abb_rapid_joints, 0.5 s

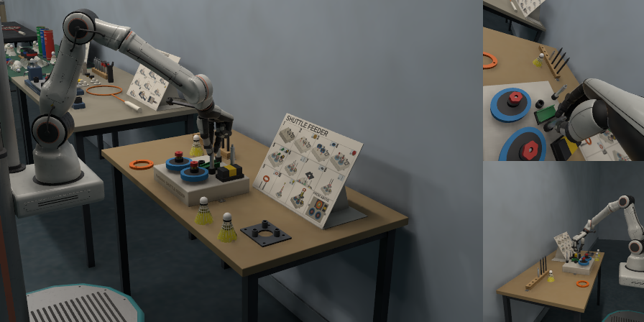R joints 31 14 110 33 59 -115, 576 -153 157, 3 1 -100, 79 61 3, 5, tips 21 52 176, 34 78 178, 9 79 178, -14 61 80, -31 59 72. Torso joints 444. Base. Camera -409 -1990 875, 49 80 -35, 86 -52 0
MoveAbsJ [31.3,14.4,110.4,33.1,58.7,-115.4], vmax, fine, tool0;
g_MoveTo 5.1;
Set_thumb [21.4,52.4,176.3];
Set_index [34.2,78.3,178.1];
Set_middle [9.2,79.2,177.8];
Set_ring [-14.3,60.8,79.5];
Set_little [-31.3,59.4,72.5];
Set_torso [444.0];
Set_base [0.0,0.0,0.0];

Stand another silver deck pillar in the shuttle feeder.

MoveAbsJ [30.9,14.7,111.4,34.1,56.5,-115.8], vmax, fine, tool0;
g_MoveTo 0.0;
Set_thumb [21.4,59.0,174.4];
Set_index [33.2,75.3,177.5];
Set_middle [9.0,74.7,175.9];
Set_ring [-14.8,60.6,79.9];
Set_little [-30.8,59.4,72.5];
Set_base [0.0,0.1,0.0];
